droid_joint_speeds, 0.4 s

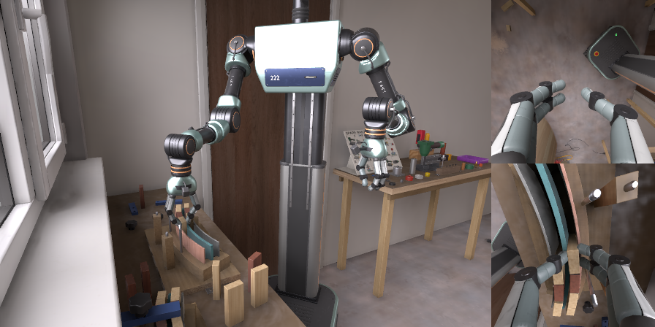R joints 29 -2 59 -2 -87 45, 569 -227 917, 1 -2 -100, 71 -70 2, 11, tips 0 -14 145, 12 14 147, -12 14 146. L joints -19 27 131 27 -108 60, 305 299 1017, 0 -1 -100, -75 -66 1, 23, tips 0 21 145, 12 -19 146, -12 -19 146. Torso joints 911. Base. Camera 1304 287 1320, -90 -37 -25, -38 93 -1

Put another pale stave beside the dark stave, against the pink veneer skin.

[0.01, 0.00, -0.02, 0.00, 0.01, 0.00, 0.93, 0.000, -0.044, 0.019, 0.000, 0.036, 0.013, 0.000, 0.037, 0.014, 0.01, -0.01, 0.00, 0.00, -0.01, -0.01, 0.81, 0.000, 0.000, 0.000, 0.000, 0.000, 0.000, 0.000, 0.000, 0.000, 0.000, 0.000, 0.000, 0.000]
